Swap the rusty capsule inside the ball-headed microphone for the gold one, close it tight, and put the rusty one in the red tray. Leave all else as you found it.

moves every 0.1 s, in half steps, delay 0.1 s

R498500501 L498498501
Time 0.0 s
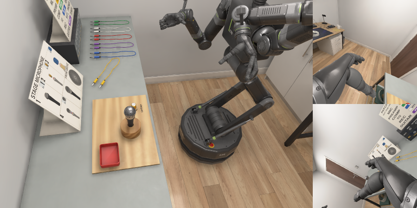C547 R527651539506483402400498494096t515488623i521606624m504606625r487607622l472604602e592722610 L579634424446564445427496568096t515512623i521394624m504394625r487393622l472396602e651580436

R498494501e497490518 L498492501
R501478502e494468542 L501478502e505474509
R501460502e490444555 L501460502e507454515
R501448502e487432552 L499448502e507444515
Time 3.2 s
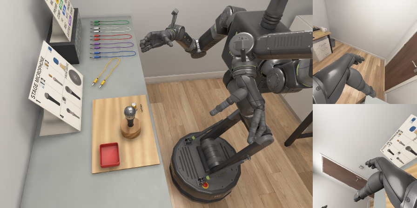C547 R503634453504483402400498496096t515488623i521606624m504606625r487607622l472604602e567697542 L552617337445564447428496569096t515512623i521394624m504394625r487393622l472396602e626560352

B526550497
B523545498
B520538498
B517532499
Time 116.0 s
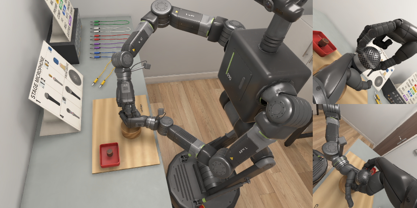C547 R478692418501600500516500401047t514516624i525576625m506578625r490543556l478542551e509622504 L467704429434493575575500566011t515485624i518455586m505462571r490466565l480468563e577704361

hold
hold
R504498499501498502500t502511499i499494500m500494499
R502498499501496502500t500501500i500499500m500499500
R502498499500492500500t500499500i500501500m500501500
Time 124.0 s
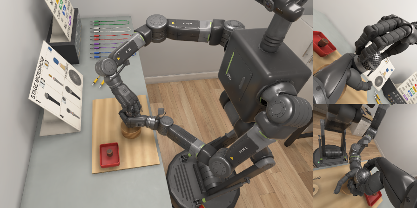C547 R478692417501600500583500444043t522517624i524576625m505574625r490543556l478542551e504631485 L467704430434493575575500566014t515488624i519454587m505462573r490467567l478467565e577703362

R502496501 Lt501522500i506469536m500449550r497449553l496461546
Rt500535489 L505496496t502524498i505464530m499450544r498444546l493442536
L510496491t502519496i499472513m499465519r499458522l495456514
Rt497535489 L516496483i497483504m500484504r500480503l499475498
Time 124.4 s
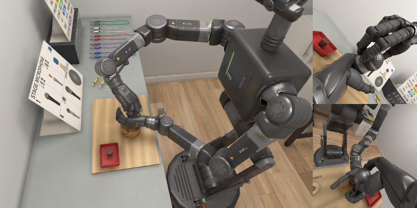C547 R478692418500600500583500445043t523517624i523576625m505574625r490543556l478542551e504631485 L467704429434493575575500566075t516510624i526422623m504417623r487419620l473422611e577704361

L524498474t500505498i496488501m500493501r500492501l501493498
R504500499 L529498470t499496501m500493501r500494500l500495499
R504506499t498535490 L532498467t499490503i498495500l500497499
R502512499 L529498470t499489503r500498500l500497499
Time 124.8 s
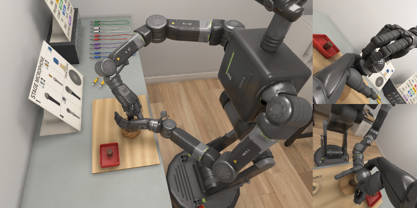C547 R478693418500600500583500445043t519518624i524576625m505575625r490543556l478542551e504631485 L473704423434493575575500566091t516513623i522407625m504407625r488407622l473407608e583705356

R502514499 L520498477t499490502m500499501l500497499
R502514499 L514498485t499493501
R502512499 Lt500495500
R502510499 L504496499
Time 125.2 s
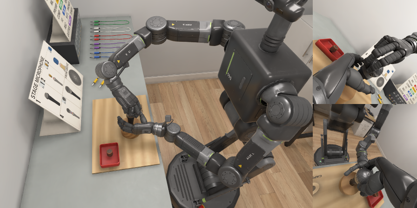C547 R478696418500600500583500445043t517517624i524576625m505575625r490543556l478542551e504633484 L475704420434493575575499566082t515503625i521406625m504406626r488405622l473404607e586705353

R502506499t501535489i498481496
R502504499
hold
hold
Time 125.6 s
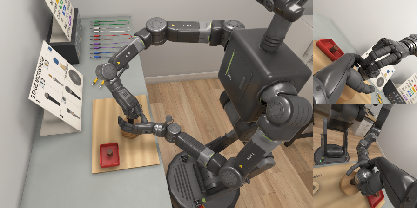C547 R478698418500600500583500445043t516518624i524576625m505575625r490543556l478542551e504634484 L476704420434493575575500566080t515501624i521406625m504406626r488405622l473404607e585705353

Rt500526494i498486498m501487497 L508498493t500503500i500497500m500496500r500496500l500498499
R502500501500498500500t500509498i499495499m500496499 L516498485t500507500i500493500m500492500r500492500l500494497
Rt500499500i500501500m500501500 L531500470t500507500
Rt501499500i500501500 L542496460i500496500
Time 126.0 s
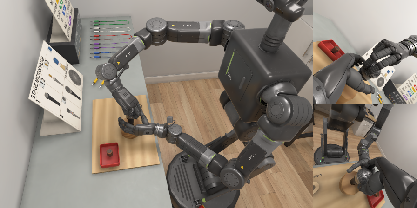C547 R478698418500600500584500445045t515517624i524577625m505576625r490543556l478542551e504634484 L478704417434493575575500566093t515507624i521399625m504399626r488399622l473400605e588706350

Rt501498500i500502500m500502500 L548490452e541496448
R504498499500502500500i500502500m500502500 L546480453
R502490499t500494500i500506500m500506500r500499501l500499501 L543470456
R502478499t499490500i500510500m500511500r500499502l500500503 L538466461500500500500
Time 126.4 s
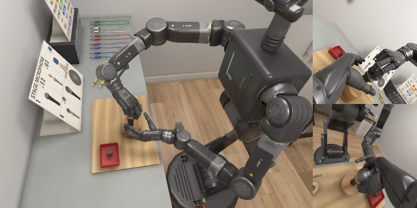C547 R478698418500600500583500445051t516514624i524580625m505579625r490543556l478542551e504634484 L487701408434493575575499566095t515508624i521398625m504398626r488398622l473399604e597704340

R502462499499500502500t499486500i500515500m501515500r500498506l500499504 L529470470
R504450501497500505500t499484500i500517500m501517500r500499504l501497504 L519478480
R512438507493500512500t500486500m501515500r500498506l501498505 L510486491
R521432515488500522500i500508500m500509500r500499505l500500503e511448570
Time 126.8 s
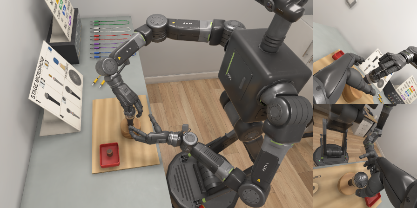C547 R479687418494600497583503444091t515494624i524600625m506600625r490541562l479539557e505629488 L491697403434493575575499566095t515508624i521398626m504398626r488398622l473399604e600703334

R534430521480500537500t500496500m500504500l500500503
R544430527475500547500
R547434525471500550500r500500501
R546440522473498548500
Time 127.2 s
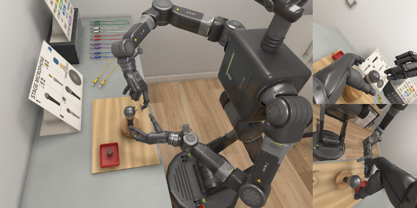C547 R485675422467593483580518443096t515492624i524602625m506602625r490540565l478539559e512618510 L492697403434493575575499566095t515508624i521398626m504398626r488398622l473399604e600703334

R538456516478498538500
R526470509485498526500
R512486505
R504494501499500502500
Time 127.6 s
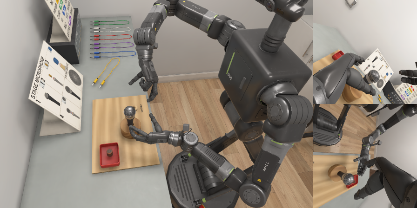C547 R490668424450582472576526441095t515492624i524602626m506602625r490540566l478539559e518616521 L492697404434493575575500566095t515508624i521398626m504398626r488398622l473399604e600703334

hold
R501498498
hold
hold
hold
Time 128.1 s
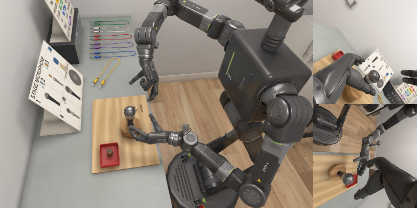C547 R490668424450582472576526441095t515492624i524602626m506602625r490540566l478539559e518616521 L492697403434493575575499566095t515508624i521398626m504398626r488398622l473399604e600703334

R498500499
hold
R500498500
hold
hold
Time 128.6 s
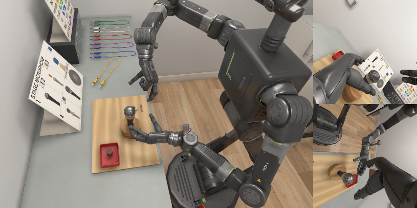C547 R489668424450582472576526441095t515492624i524602626m506602625r490540566l478539559e518616521 L491697403434493575575499566095t515508624i521398626m504398626r488398622l473399604e600703334

hold
hold
hold
hold
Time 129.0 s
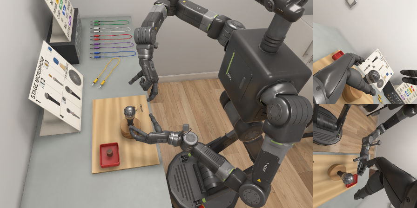C547 R489668424450582472576526441095t515492624i524602626m506602625r490540566l478539559e518616521 L492697403434493575575499566095t515508624i521398626m504398626r488398622l473399604e600703334

hold
hold
